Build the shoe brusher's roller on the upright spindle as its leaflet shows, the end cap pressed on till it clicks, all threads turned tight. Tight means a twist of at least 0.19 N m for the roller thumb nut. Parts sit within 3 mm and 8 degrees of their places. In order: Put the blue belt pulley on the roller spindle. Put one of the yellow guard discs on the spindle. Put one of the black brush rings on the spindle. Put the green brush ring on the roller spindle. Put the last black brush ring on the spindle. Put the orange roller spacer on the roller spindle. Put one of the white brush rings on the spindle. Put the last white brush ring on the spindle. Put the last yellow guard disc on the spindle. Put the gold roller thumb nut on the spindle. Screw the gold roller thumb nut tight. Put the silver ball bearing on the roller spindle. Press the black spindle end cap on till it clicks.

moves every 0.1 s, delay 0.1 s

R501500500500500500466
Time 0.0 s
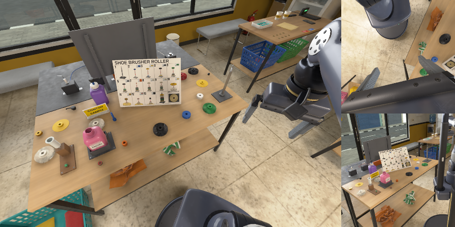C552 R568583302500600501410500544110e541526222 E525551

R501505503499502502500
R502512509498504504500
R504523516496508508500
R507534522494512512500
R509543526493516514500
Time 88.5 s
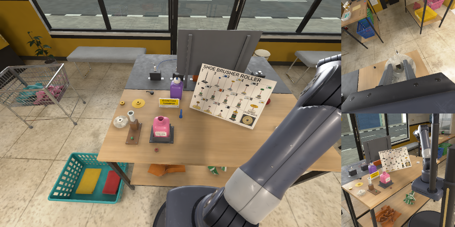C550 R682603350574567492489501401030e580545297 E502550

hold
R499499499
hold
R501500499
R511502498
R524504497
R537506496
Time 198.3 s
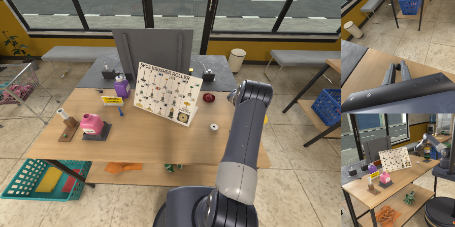C550 R628672418562567541554501416017e569580335 E502550

R489445486
R485443480500501500500
R483445473
R481449468500501500500
R480453464
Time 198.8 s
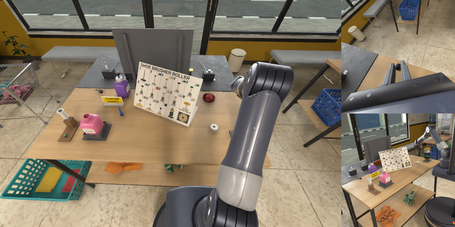C550 R621643408563566541553501415017e562557322 E502550

R478455461500502500500
R478458456
R479462454
R478465451499501500500
R478469449499502501500
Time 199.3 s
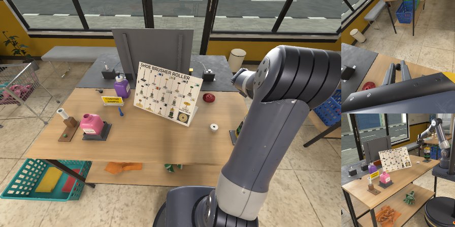C550 R609621386564566540552501414017e552536299 E502550

R478474446
R479478445
R480483446500502500500
R483489451
R489494464
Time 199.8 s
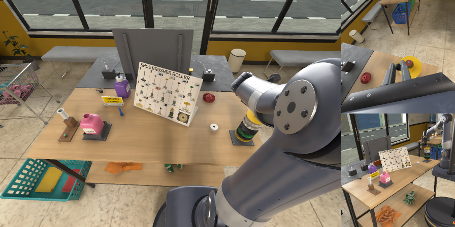C550 R597609358565566538549502413017e542526269 E502550

R493497477
R497499489
hold
hold
hold
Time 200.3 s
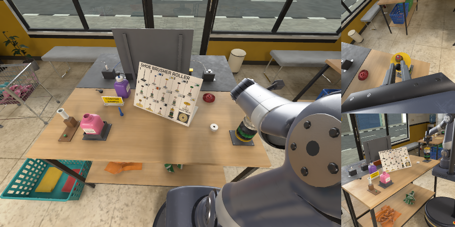C550 R595608349565566538549501413017e539525258 E502550

R500500500
R501500501
R506503503
R513505507
R520508511
R524510513
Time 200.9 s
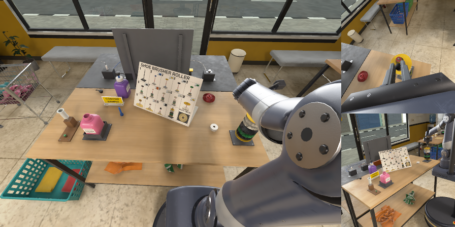C550 R598609352565566537549501413017e540525261 E502550

R521509512
R516507509500500500500
R508505504
R503505501
R500505499
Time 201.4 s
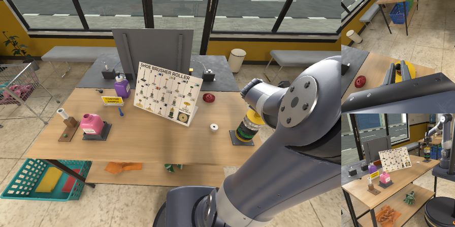C550 R607613356565566537549501413017e544526270 E502550

R500505499
R500504500
R500504500
R500504500
R500505500
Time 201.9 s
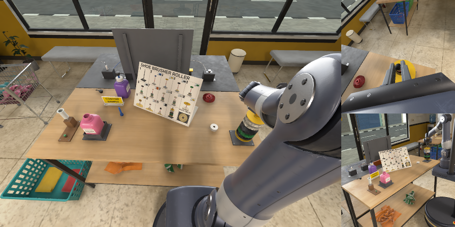C550 R607616356565566537549501413017e545526272 E502550

R500505499
R500505499
R500506499
R500508499
hold
